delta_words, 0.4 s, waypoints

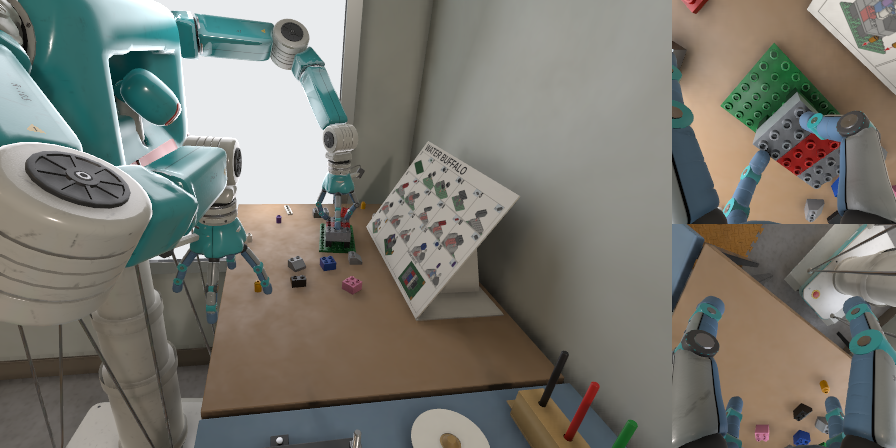R -164 366 515, 0 100 1, -5 -1 100, 126, tips 0 -73 123, 72 0 123, 0 72 123, -72 0 123. L 28 415 943, 2 100 0, 100 -2 1, 43, tips 0 28 122, 98 0 106, 0 -29 123, -100 0 105. Base. Camera 478, 3 42 91, 100 -6 0

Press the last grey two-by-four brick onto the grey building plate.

R right 0 L right 0 open 1t500502500i500500500m500499500r500500500
